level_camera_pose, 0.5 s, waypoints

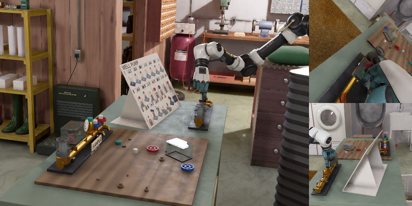R 259 493 1853, -1 100 3, -4 3 -100, 25, tips 14 19 124, 16 75 125, 6 44 71, -10 40 63, -21 39 57. Base. Camera 1482, 1 28 96, 100 -4 0
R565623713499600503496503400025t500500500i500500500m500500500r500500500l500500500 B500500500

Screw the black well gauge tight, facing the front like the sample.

R565624712500600501414501449011t505531491i503469490m500500494r500501494l500501496
